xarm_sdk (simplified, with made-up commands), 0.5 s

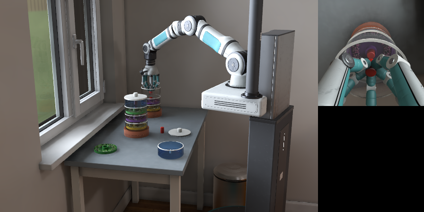R 720 -219 169, 0 0 -100, 61 -79 0, 11, tips 0 -14 144, 13 -4 144, 8 11 145, -8 12 144, -13 -4 144. Base. Camera -601 1783 713, 51 -82 -26, -85 -53 -1
arm.set_servo_cartesian([720.3, -219.1, 168.6, 180.0, 0.0, 37.9])
arm.set_gripper_position(62)
arm.move_thumb(0.0, -13.6, 143.9)
arm.move_index(12.7, -4.0, 143.8)
arm.move_middle(8.1, 10.8, 144.5)
arm.move_ring(-7.9, 11.6, 143.9)
arm.move_little(-13.3, -4.2, 144.0)
base.move(0.0, 0.0, 0.0)

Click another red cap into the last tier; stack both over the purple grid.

arm.set_servo_cartesian([720.8, -217.7, 150.7, 179.9, 0.1, 37.9])
arm.set_gripper_position(138)
arm.move_thumb(0.0, 12.8, 123.4)
arm.move_index(-22.3, 7.7, 109.8)
arm.move_middle(-15.1, -21.1, 108.6)
arm.move_ring(13.8, -19.5, 110.1)
arm.move_little(23.4, 6.7, 109.6)
base.move(0.1, 0.0, 0.0)
